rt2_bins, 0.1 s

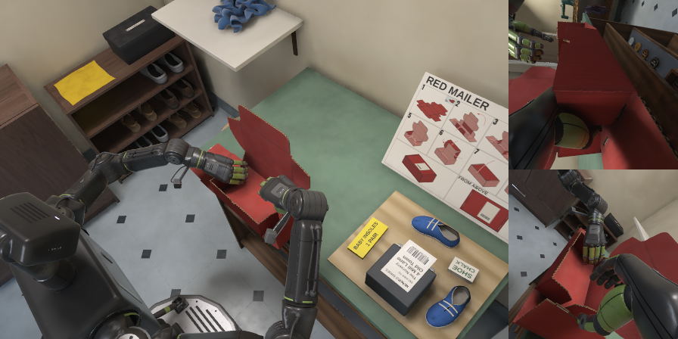R 515 -144 137, 15 19 -97, -3 98 19, 56, tips 15 12 124, 21 83 125, 4 82 125, -13 83 121, -28 85 110. L 555 84 19, 69 -14 -71, 2 98 -17, 0, tips 23 -48 120, 23 -60 126, 3 -55 124, -12 -51 121, -27 -54 109. Base. Camera 222 -609 1025, 30 54 -79, 74 -66 -17

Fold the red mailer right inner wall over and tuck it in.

0 128 128 128 128 129 128 105 128 128 128 128 128 128 128 128 128 128 128 128 128 128 128 128 128 128 128 128 128 255 128 128 128 128 128 128 128 128 128 128 128 128 128 128 128 128 128 128
